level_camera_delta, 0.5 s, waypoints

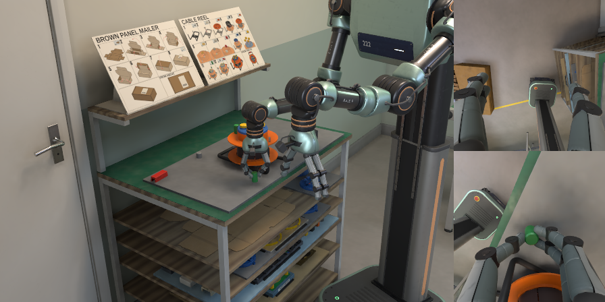R 75 800 1633, 0 100 0, -99 0 13, 11, tips 0 -13 145, 12 15 146, -12 14 146. L 170 584 1134, 0 100 0, -53 0 85, 126, tips 0 75 145, 12 -74 147, -12 -74 147. Base. Camera 853, -1 40 92, 100 4 0

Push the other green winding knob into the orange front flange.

R521394548499446503489t500531481i500471485m500475487 L500500500500500500500 B500500500
